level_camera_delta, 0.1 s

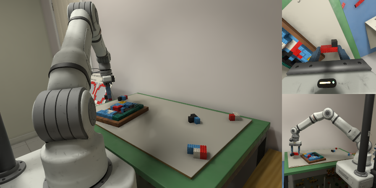R -217 285 1030, 0 100 0, -28 0 96, 57. Base. Camera 363, -2 27 96, 100 8 0

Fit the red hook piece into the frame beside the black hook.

R511486481499468501490 B500500500
